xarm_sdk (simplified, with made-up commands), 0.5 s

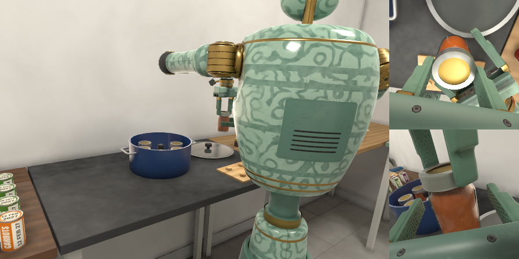R 436 199 194, -1 100 -1, 100 1 0, 90. L 436 196 240, -1 -1 -100, 60 -80 0, 57. Base. Camera -872 290 479, 97 3 -25, 5 -100 6
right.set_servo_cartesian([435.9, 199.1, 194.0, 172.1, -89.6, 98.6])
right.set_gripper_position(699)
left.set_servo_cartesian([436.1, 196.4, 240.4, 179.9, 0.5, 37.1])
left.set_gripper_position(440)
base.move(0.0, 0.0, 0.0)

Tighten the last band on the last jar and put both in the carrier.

right.set_servo_cartesian([436.0, 200.2, 193.6, 174.8, -89.5, 95.8])
right.set_gripper_position(703)
left.set_servo_cartesian([435.9, 194.7, 241.0, 179.9, 0.6, 37.6])
left.set_gripper_position(367)
base.move(0.1, 0.1, 0.0)
